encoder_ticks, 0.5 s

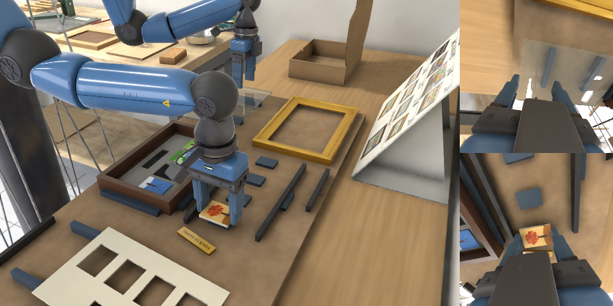R joints -11 33 59 0 -91 -77, 617 -109 49, 0 1 -100, 100 -4 0, 59. L joints 29 7 102 4 -111 -28, 422 390 78, 0 -8 -100, 0 -100 8, 69. Torso joints 784. Base. Camera 885 -563 515, -40 74 -55, 88 47 -2
1922,2420,2715,2053,1013,1176,59,2381,2124,3214,2095,783,1729,69,784,0,0,2048

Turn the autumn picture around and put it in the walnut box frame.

1910,2391,2825,2052,930,1362,51,2382,2123,3214,2095,783,1728,69,784,0,0,2048
